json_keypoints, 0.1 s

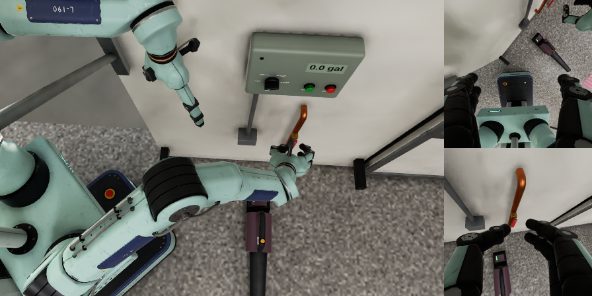R 790 -332 722, 65 24 -72, 50 -85 18, 28, tips 0 -26 177, 15 24 178, -15 24 178. L 545 -60 1030, 0 0 -100, 0 -100 0, 152, tips 0 92 177, 15 -91 178, -15 -91 178. Camera 373 -430 1746, 22 24 -94, 75 -66 0
{"right": {"points": [711.2, -360.8, 808.3, 777.8, -311.9, 718.1, 801.7, -352.3, 726.5], "thumb": [0.0, -25.8, 176.7], "index": [15.2, 24.3, 178.1], "middle": [-15.2, 24.3, 178.1]}, "left": {"points": [544.4, -59.3, 1150.1, 544.8, -145.8, 1030.3, 544.7, 26.5, 1029.9], "thumb": [0.0, 92.0, 176.6], "index": [15.2, -90.6, 178.0], "middle": [-15.2, -90.6, 178.0]}}

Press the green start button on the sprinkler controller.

{"right": {"points": [707.3, -357.2, 862.5, 773.2, -309.1, 771.2, 797.9, -349.1, 780.7], "index": [15.2, 24.4, 178.0], "middle": [-15.2, 24.4, 178.0]}, "left": {"points": [544.3, -59.5, 1150.1, 544.8, -146.0, 1030.4, 544.7, 26.3, 1029.8], "thumb": [0.0, 92.1, 176.5]}}
